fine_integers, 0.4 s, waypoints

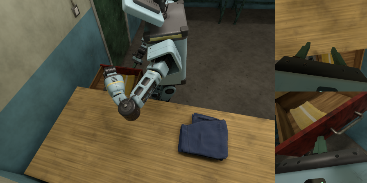R 284 -210 730, 48 66 -57, 81 -59 -1, 0. L 335 290 984, 7 12 -99, 86 -51 0, 70. Base. Camera 22 924 1893, 13 -58 -80, -99 -9 -10
28399,-20996,72986,-21992,-11085,-11365,0,33458,29024,98408,-26650,-15239,-1891,7035,0,0,0

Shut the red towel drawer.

28858,-19350,73186,-21988,-11084,-11371,0,33430,29099,98338,-26628,-15259,-1880,7035,-4,1,-1
